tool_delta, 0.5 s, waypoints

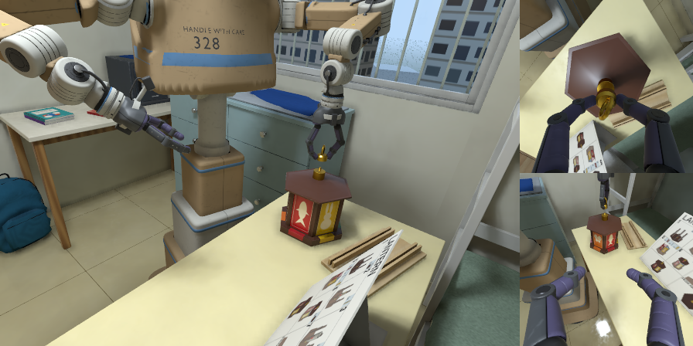R -162 260 642, 76 57 31, 38 0 -92, 62, tips 0 -40 146, 0 39 147. L 212 340 813, 1 100 0, 98 -1 18, 25, tips 0 21 145, 0 -21 146. Base. Camera 597, 3 45 89, 100 -7 0

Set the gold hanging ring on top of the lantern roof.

R500500500500500500501t500500500i500501500 L498496500500499498486t500489496i500515495 B500500500
